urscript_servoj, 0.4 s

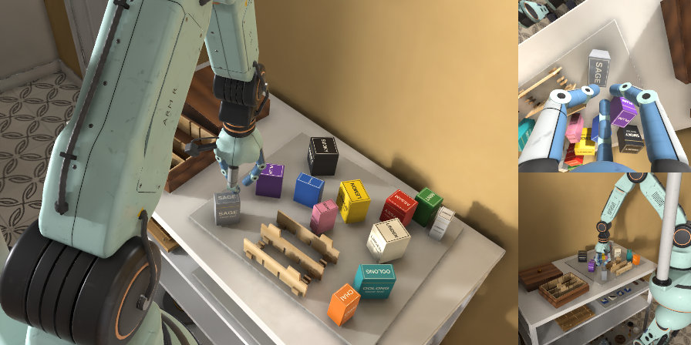R joints -27 35 118 -4 22 -4, 387 203 108, 3 2 -100, 82 57 3, 18, tips 0 -17 146, 15 9 146, -15 9 146. Torso joints 322. Base. Camera -77 -302 824, 51 49 -71, 73 -68 5
servoj([-0.4747, 0.6055, 2.0663, -0.0757, 0.3784, -0.0628])
rq_move(222)
set_thumb([0.000, -0.017, 0.146])
set_index([0.015, 0.009, 0.146])
set_middle([-0.015, 0.009, 0.146])
set_torso([0.322])
set_base([0.000, 0.000, 0.0000])

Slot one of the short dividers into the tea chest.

servoj([-0.2607, 0.5727, 2.1716, -0.0413, 0.3255, -0.7656])
rq_move(223)
set_thumb([0.000, -0.017, 0.147])
set_index([0.015, 0.008, 0.146])
set_middle([-0.014, 0.009, 0.146])
